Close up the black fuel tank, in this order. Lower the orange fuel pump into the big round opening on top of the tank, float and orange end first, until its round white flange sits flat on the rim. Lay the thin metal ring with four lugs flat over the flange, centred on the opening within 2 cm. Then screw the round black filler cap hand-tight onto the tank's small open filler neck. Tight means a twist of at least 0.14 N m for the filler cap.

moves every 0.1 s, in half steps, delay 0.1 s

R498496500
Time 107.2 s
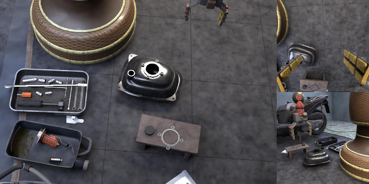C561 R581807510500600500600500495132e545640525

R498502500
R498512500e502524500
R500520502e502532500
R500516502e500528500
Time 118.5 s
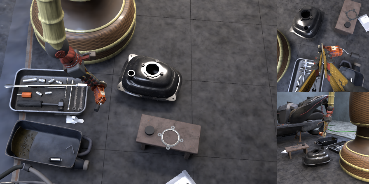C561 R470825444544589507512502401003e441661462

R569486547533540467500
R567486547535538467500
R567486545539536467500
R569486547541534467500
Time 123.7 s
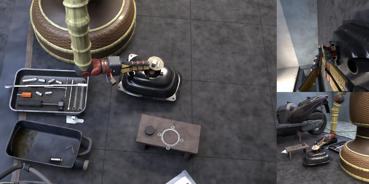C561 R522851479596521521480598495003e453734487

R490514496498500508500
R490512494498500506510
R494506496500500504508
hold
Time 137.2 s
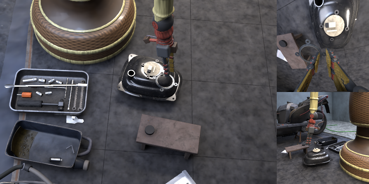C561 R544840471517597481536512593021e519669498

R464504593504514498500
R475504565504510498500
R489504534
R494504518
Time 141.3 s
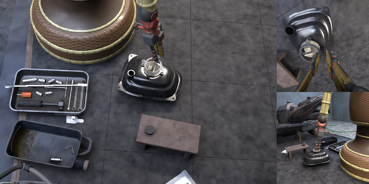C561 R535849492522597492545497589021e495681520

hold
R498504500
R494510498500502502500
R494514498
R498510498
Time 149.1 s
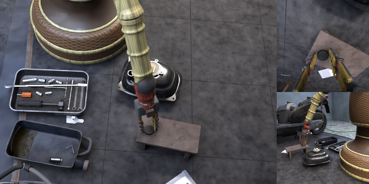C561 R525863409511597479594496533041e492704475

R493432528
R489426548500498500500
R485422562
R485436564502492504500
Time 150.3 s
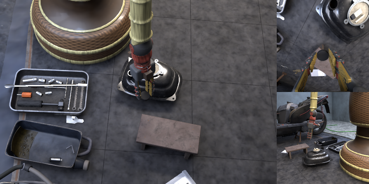C561 R519839440509598484578503563041e502667470

R489500554504464508500
R487500554504464508500
R487502554504462508500
R487502556504462508500
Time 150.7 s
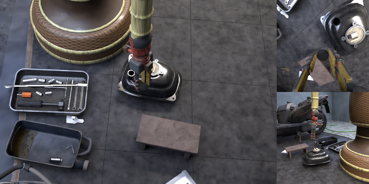C561 R516840451506599489559505581041e504666472

R489500554504462508500
R487500554506464506500
R487500554506464506500
R487500554506462506500
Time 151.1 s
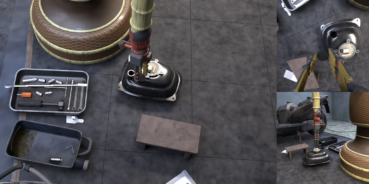C561 R514840462504600494535504593041e507666474

R487500554504462506500
R487502554504462504500
R487510550506466504500
R489520544506470504500
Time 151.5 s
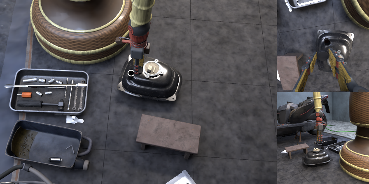C561 R512841473502600498509502600041e510667476

R493530530504480502500
R496536514
R500528502
Re449524567
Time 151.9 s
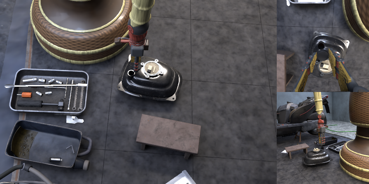C561 R511848478500600501498499600041e511674478

Re451510565
Re451508565
Re451508565
R500496500500498500500
hold
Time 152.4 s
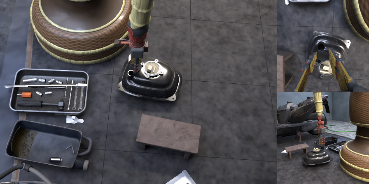C561 R511849478500600501498500600041e511674478

R496500500
R488512498
R482524494
R480528494
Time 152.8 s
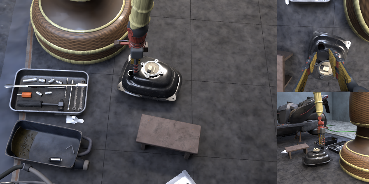C561 R509851477500600501497499600041e509677477

R484522494
R488516498
R492512498
R492506498
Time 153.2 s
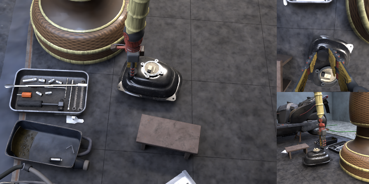C561 R506856476500600501497499600041e506682476

R490504500
R494504500
R498508500
R498510500
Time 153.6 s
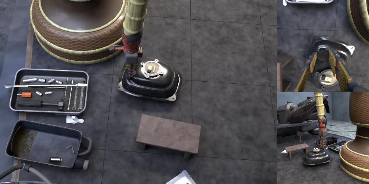C561 R505858476501600501497499600041e505683476

R498510500
R498508500
hold
hold
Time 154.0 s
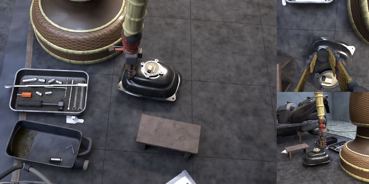C561 R505858476501600501497499600041e505684476

R500508500498542500500
R500508500500586500500
R500508500500610500500
R500506498500610500500
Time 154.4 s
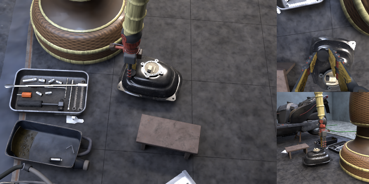C561 R505858476501600501533499594041e505684476

R498506498500610500500
R498506496500610500500
R498506496500612500500
R498504496500612502500
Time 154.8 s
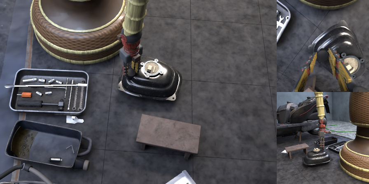C561 R505859477501600501589499547041e505684476

R498504496500612502500
R498504496500610502500
R498504498500610500500
R496504498500610500500
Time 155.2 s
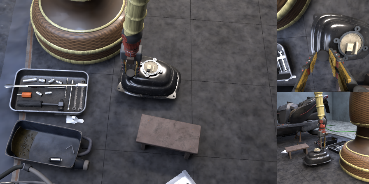C561 R505859476501600500596500473041e505684476

R496504498500612500500
R494504500500612500500
R494502502500612500500
R494502502502610500500
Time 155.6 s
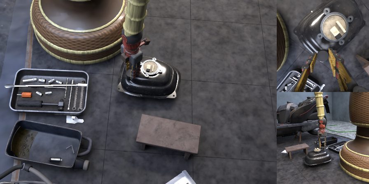C561 R506859476501600500551499414041e505684476

R494502502502610502500
R494502504502610502500
R494502504500604502500
R496500504502594500500
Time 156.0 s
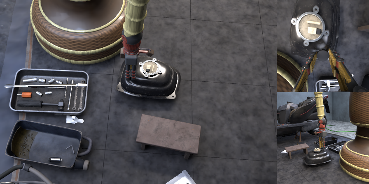C561 R505859476501600500479500402041e505685476

R498500504500578500500
R498498502500562498500
R498498504500546500500
R498498502500532500500
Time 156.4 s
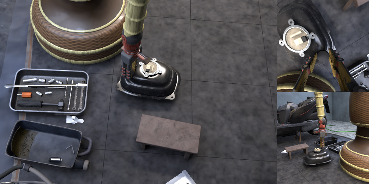C561 R505859476501600500436501423041e504685476

R500498502500518500500
hold
hold
hold
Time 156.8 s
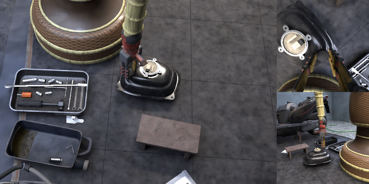C561 R505859476500600500428500430041e504685477

R502498500500502500517
hold
hold
hold
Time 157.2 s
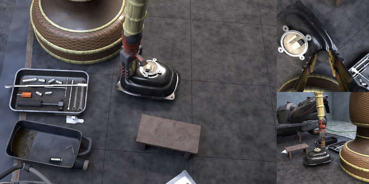C561 R505859476500600500428500431041e505685477

hold
hold
hold
hold
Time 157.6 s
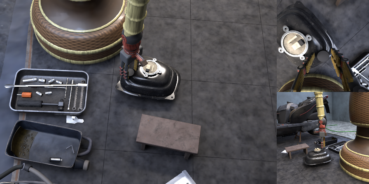C561 R505860476500600500428500431058e505685477

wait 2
R500476500
R500452500
R506430492
R508424488
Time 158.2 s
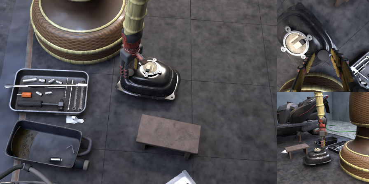C561 R505854476500600500428500431058e505678476

R514414480
R515410476
R517420476e508430488
R512442484e510450486
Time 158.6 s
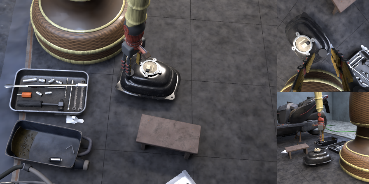C561 R508837471500600500428500431058e507661474

R504470496
R502488498
hold
hold
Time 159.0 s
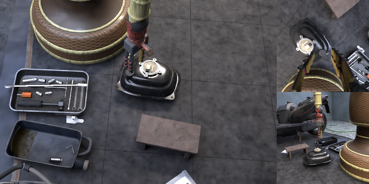C561 R509832470500600500428500431058e507658473

hold
hold
hold
hold
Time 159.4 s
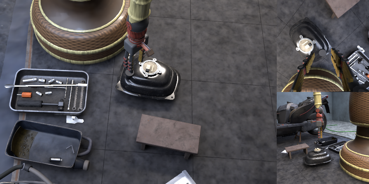C561 R509832470500600500428500431058e507658473

hold
hold
hold
hold
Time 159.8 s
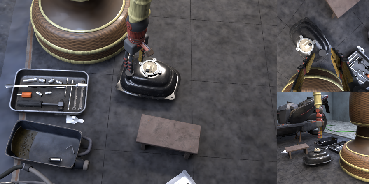C561 R509832470500600500428500431058e507658473

done
